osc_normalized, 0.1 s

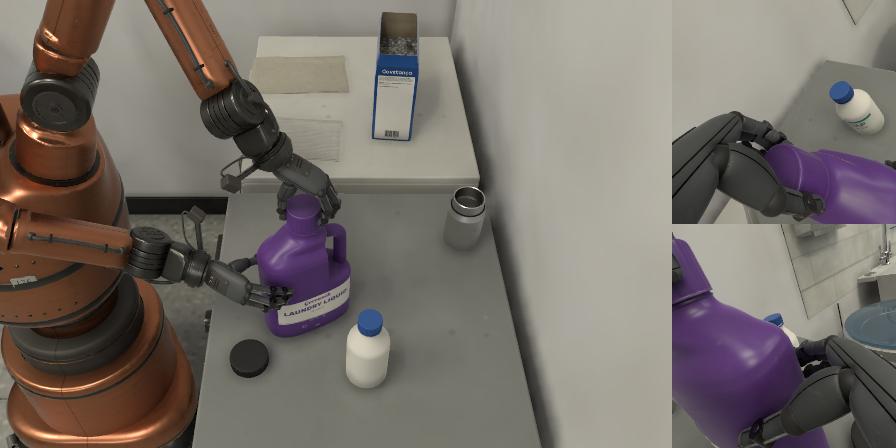R 251 530 147, -47 80 -37, 87 50 0, 77, tips 13 -6 104, 18 84 105, 4 83 106, -11 81 103. L 232 587 272, 1 -1 -100, -15 -99 1, 50, tips 13 -1 105, 17 -62 105, 3 -65 104, -11 -61 102. Camera 953 620 1033, -68 1 -73, 1 100 1

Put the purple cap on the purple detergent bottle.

[0.000, 0.000, 0.000, 0.000, 0.000, 0.000, -0.55, 0.000, 0.000, 0.000, 0.000, 0.000, 0.000, 0.000, 0.000, 0.000, 0.000, 0.000, 0.000, 0.003, -0.002, -0.001, 0.007, -0.002, -0.114, 0.15, 0.000, 0.000, 0.000, 0.000, 0.000, 0.000, 0.000, 0.000, 0.000, 0.000, 0.000, 0.000]
